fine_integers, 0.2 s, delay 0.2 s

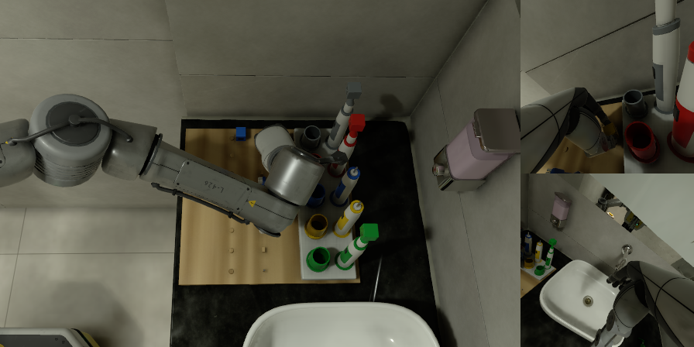R 619 61 388, 0 0 -100, 100 0 0, 104, tips 9 -10 133, 25 112 135, 7 113 135, -11 113 131. L 712 551 29, 16 7 -98, 42 -91 0, 6, tips 16 -34 134, 18 -65 135, 7 -47 78, -11 -44 69. Camera 622 135 926, 4 39 -92, 100 0 5
61895,6098,38842,22215,22213,-44,10370,876,-994,13308,2491,11223,13493,654,11267,13535,-1140,11306,13135,71207,55127,2869,-30188,-6727,-2657,575,1589,-3417,13373,1755,-6499,13533,691,-4725,7761,-1052,-4356,6901

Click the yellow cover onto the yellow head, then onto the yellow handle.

61902,6095,38840,22216,22213,-22,10370,877,-993,13308,2491,11221,13493,655,11266,13535,-1140,11305,13136,71031,54311,5246,-30317,-6264,-2655,0,2021,-7170,11604,2433,-2927,11639,692,-4723,7373,-1052,-4355,6517
